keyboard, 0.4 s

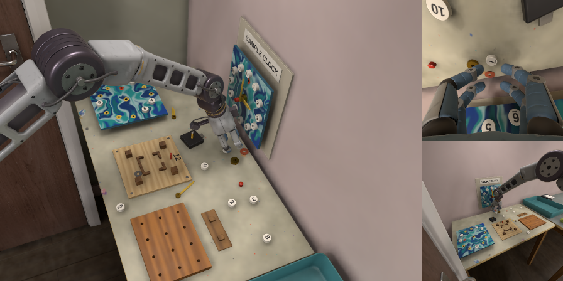R 129 875 821, 39 92 9, -20 -1 98, 29, tips 18 -23 146, 18 23 146, -18 22 147, -18 -23 147. Base. Camera 1723, 5 73 68, 100 -7 0

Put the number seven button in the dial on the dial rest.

> f16 s1
